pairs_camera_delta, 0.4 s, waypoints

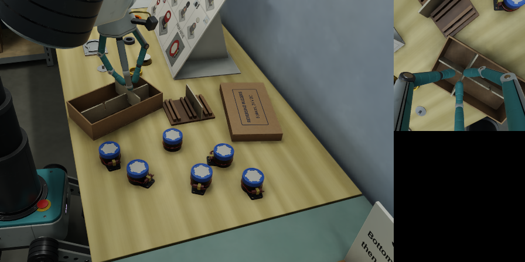R -161 -117 961, 4 69 72, -74 51 -44, 18, tips 0 -15 199, 13 7 199, -13 7 199. Base. Camera 624, 6 -75 -66

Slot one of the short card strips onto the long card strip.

position x=+0 y=+17 z=+16 rotation rx=+0.0 ry=+0.0 rz=+0.1 grip=+1 thumb thumb_x=+0 thumb_y=+0 thumb_z=+0 index index_x=+0 index_y=+0 index_z=+0 middle middle_x=+1 middle_y=+0 middle_z=+0 | base forward=+0 left=+0 turn_left=+0.0
